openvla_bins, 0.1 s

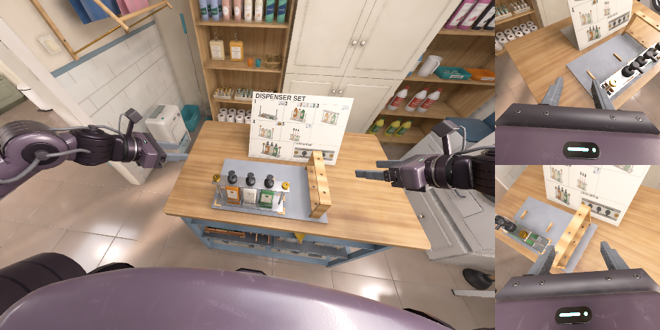R 346 11 460, -35 -2 93, 90 -28 34, 80. L -218 -43 526, 57 -2 82, 67 59 -45, 50. Base. Camera 1513, 0 -62 -79

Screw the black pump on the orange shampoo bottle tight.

139 131 129 135 126 123 185 128 128 128 128 128 128 115 128 128 128
